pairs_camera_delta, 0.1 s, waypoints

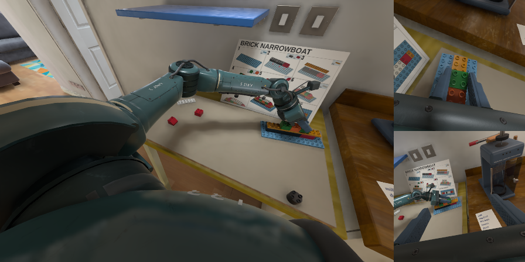R 415 38 9, 32 -38 87, 93 30 -21, 110. L 415 -22 499, 76 58 31, -27 70 -66, 30. Base. Head 41 47. Camera 421, 0 -68 -73

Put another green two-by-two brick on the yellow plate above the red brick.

R: position x=+0 y=+0 z=+0 | L: position x=+0 y=+7 z=+8 rotation rx=+0.0 ry=-0.4 rz=-0.3 grip=-29 | base forward=+0 left=+0 turn_left=+0.0 | head pan=-0.1 tilt=+0.0
